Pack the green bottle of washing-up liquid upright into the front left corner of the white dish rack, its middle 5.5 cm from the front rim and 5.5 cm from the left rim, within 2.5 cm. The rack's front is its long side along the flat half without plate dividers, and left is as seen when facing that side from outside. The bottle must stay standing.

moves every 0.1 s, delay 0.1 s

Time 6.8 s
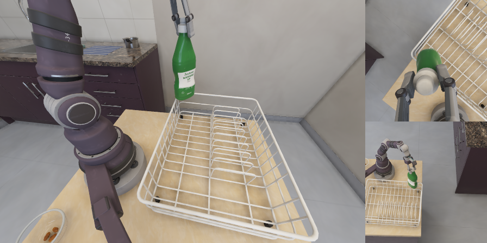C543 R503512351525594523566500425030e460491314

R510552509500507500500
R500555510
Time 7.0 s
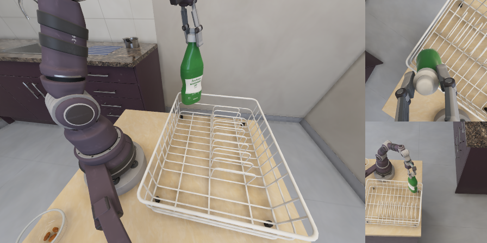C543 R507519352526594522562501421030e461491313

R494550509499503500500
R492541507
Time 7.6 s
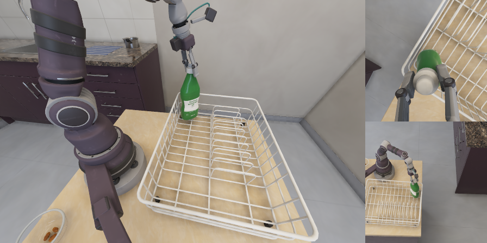C543 R506539355528594520559500419030e461490311

R499506500
hold
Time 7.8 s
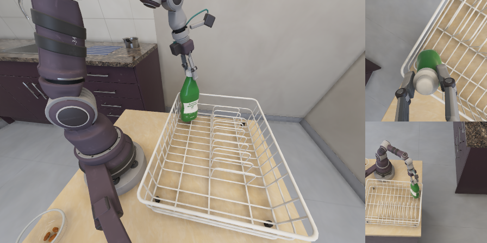C543 R505541356527594520559500419030e461490311

hold
hold
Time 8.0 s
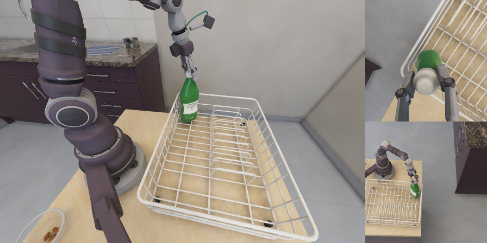C543 R505541355527594520559500419030e461490311

R500499500500500500500
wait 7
R500499500500500500522
R500500500
hold
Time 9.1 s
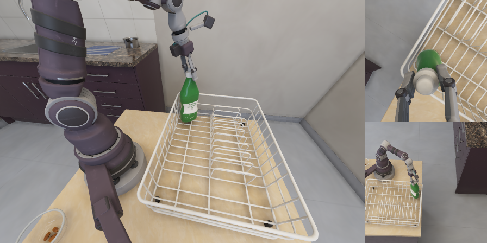C543 R505541355527594520559500419030e461490311

hold
hold
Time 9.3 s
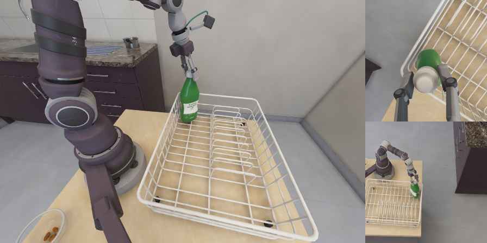C543 R505541355527594520559500419040e461490311

hold
R500500500500500500540
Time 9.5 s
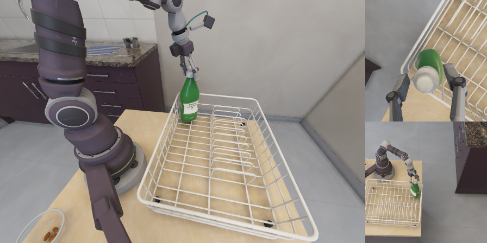C543 R505541355527594520559500419052e461490311

R498495498500500500540
R495487496
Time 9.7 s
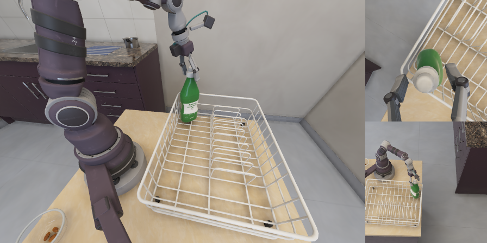C543 R505541355527594520559500419058e461490310

R489477491
R482468485499500500500
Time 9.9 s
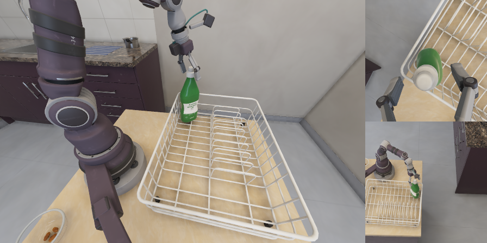C543 R504539355527594521559501419074e459489309

R476463480
R473463476
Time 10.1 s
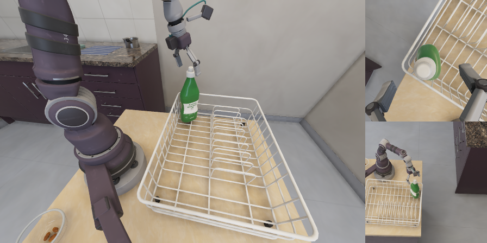C543 R501533352528594520559500419091e455488307

R473468476
R476476478
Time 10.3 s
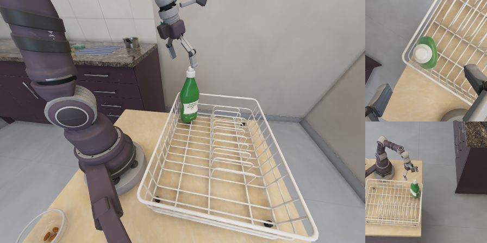C543 R498528350528594520559500419092e453487305

R483485484
R490492491
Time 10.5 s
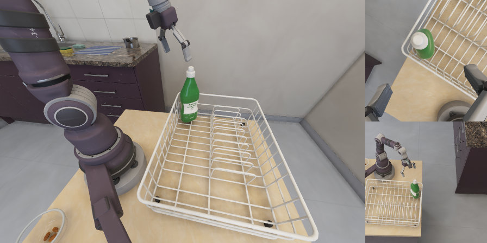C543 R494524346528594520559500419092e448487302

R496497496
hold
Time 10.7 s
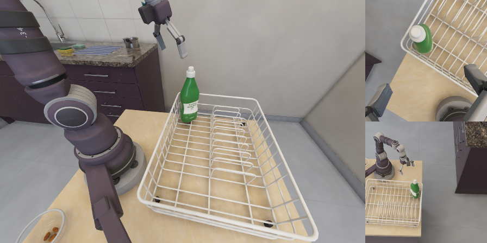C543 R492522344528594520559500419092e446487301

hold
hold
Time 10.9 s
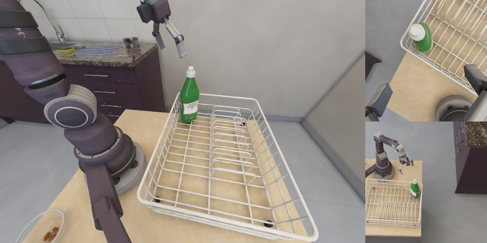C543 R491522343528594520559500419092e445487301

hold
hold
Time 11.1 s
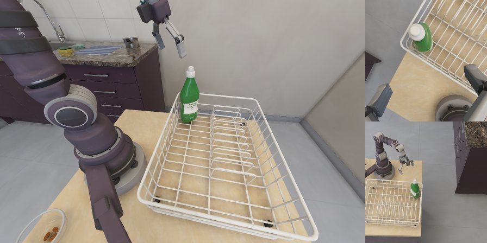C543 R491522343528594520559500419092e445487301

hold
hold
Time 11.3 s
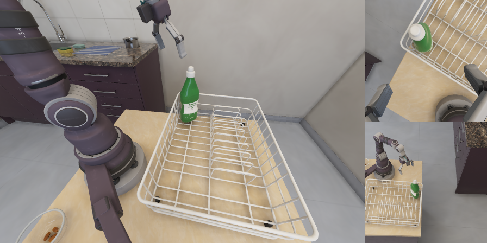C543 R491522343527594520559500419092e445487301

hold
hold
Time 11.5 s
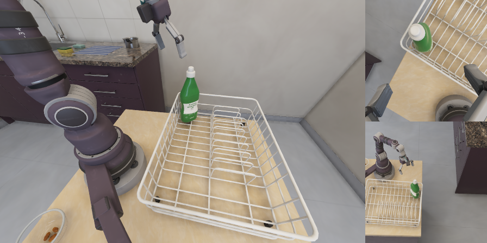C543 R491522343527594520559500419092e445487301

done
